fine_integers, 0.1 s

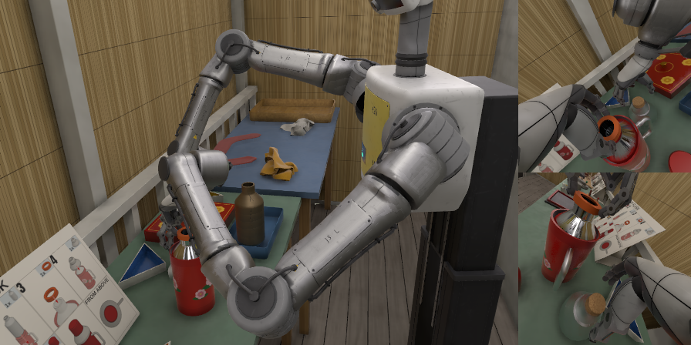R 629 -131 120, 0 0 -100, 65 76 0, 91, tips 10 -3 134, 26 104 136, 7 104 135, -11 43 71. L 582 13 229, -5 -9 -99, -91 42 0, 45, tips 13 -18 134, 25 -79 135, 7 -80 136, -11 -47 60. Base. Camera 366 926 773, 3 -92 -39, -100 -1 -4
62853,-13094,11953,-10818,-29465,-41,9053,989,-257,13393,2585,10420,13552,718,10413,13539,-1107,4334,7125,58156,1278,22937,16418,-25697,830,4506,1328,-1805,13355,2541,-7906,13535,737,-7956,13555,-1106,-4683,6031,0,0,0

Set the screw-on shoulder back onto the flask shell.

62846,-13035,11465,-10818,-29464,-39,8749,1022,-49,13392,2585,10170,13552,718,10113,13539,-1105,4334,7134,58155,1267,22907,16410,-25692,824,3014,1178,-2505,13305,2541,-7556,13535,737,-7606,13505,-1062,-4692,6017,3,-1,-4
